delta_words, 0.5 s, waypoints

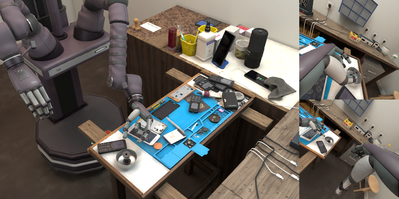R -387 684 779, 0 100 0, 71 0 -70, 114, tips 15 -24 137, 21 109 141, 4 109 141, -13 110 136, -28 111 118. L -69 850 770, -38 42 -83, -91 -1 41, 24, tips 15 -13 140, 15 -70 141, 7 -35 79, -9 -32 70, -22 -32 63. Camera 933, 0 65 76, 100 1 0

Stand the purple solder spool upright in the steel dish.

R right 0 tipaway 0 L right 12 up 43 away 27 tipleft 1 open 2t500502500i500498500m500500499r500500499l500500500
